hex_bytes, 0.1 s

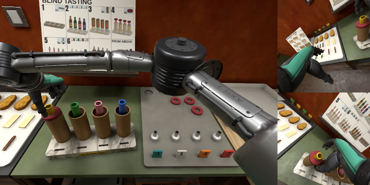R -283 322 333, -3 100 -1, -11 1 99, 72, tips 16 3 125, 24 90 125, 6 89 125, -10 42 58, -22 42 53. L -486 296 137, 0 100 0, 37 0 -93, 96, tips 15 12 123, 21 -106 124, 4 -106 125, -13 -107 122, -28 -104 102. Base. Head -22 33. Camera 537, 2 62 78, 100 -4 0

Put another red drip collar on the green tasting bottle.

72684176B8008008003A48008008008008008008008008008007F982E800800800800800800800800800000800800800800800800800800800800800800800800800800800800800800
